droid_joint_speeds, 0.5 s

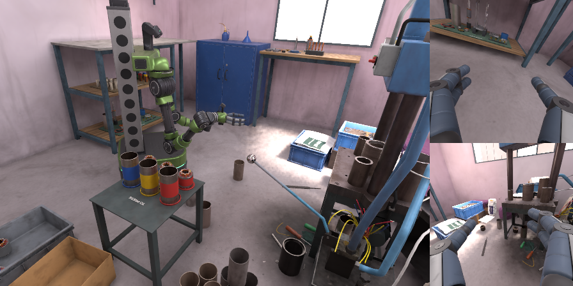R joints 58 6 135 78 -83 52, 487 -506 619, 93 -36 -2, -36 -93 2, 90, tips 0 -54 145, 12 53 147, -12 53 146. L joints 7 14 57 -90 -82 -144, 433 489 211, -60 77 -22, 75 63 19, 106, tips 0 62 145, 12 -61 147, -12 -61 146. Torso joints 10. Base. Camera -77 -1712 1119, 29 85 -45, 95 -30 4

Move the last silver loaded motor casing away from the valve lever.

[0.00, 0.00, 0.00, 0.00, 0.00, 0.00, 0.29, 0.000, 0.000, 0.000, 0.000, 0.000, 0.000, 0.000, 0.000, 0.000, 0.00, 0.00, 0.00, 0.00, 0.00, 0.00, 0.16, 0.000, 0.000, 0.000, 0.000, 0.000, 0.000, 0.000, 0.000, 0.000, 0.000, 0.000, 0.000, 0.432]
